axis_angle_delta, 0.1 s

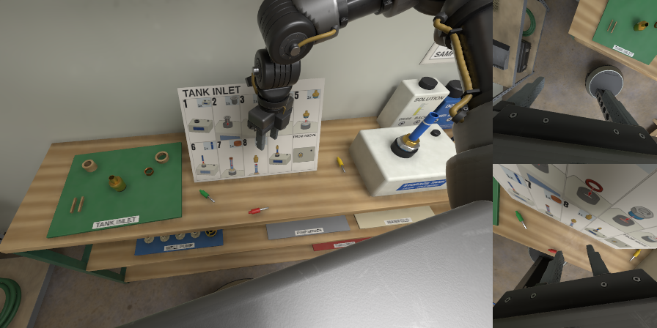R 479 -193 193, 0 1 -100, 48 -88 -1, 44. L 354 535 381, 0 0 -100, 0 -100 0, 110. Base. Camera 120 -22 642, 55 -17 -82, -30 -95 0

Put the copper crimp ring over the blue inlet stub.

right position: 0.0 0.0 0.0; rotation: -0.06 -0.02 1.00 0.4
left position: -0.1 0.0 0.0
base: 0.0 0.0 6.8
